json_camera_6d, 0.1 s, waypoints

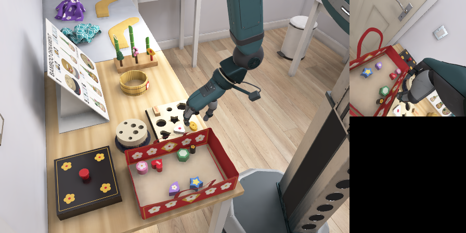R 66 10 804, -9 62 78, -93 23 -29, 28, tips 15 17 124, 15 77 125, 6 44 74. Base. Camera 780, 0 -70 -71
{"arm": {"position": [0.066, 0.010, 0.804], "rotation": [0.362, 0.751, -0.552, -0.927, 0.232, -0.293], "gripper": 0.028, "thumb": [0.015, 0.017, 0.124], "index": [0.015, 0.077, 0.125], "middle": [0.006, 0.044, 0.074]}, "base": [0.000, 0.000, 0.000]}

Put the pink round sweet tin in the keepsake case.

{"arm": {"position": [0.037, 0.071, 0.763], "rotation": [0.334, 0.671, -0.662, -0.942, 0.205, -0.266], "gripper": 0.027, "thumb": [0.015, 0.017, 0.124], "index": [0.015, 0.077, 0.125], "middle": [0.006, 0.044, 0.073]}, "base": [0.001, 0.000, -0.001]}
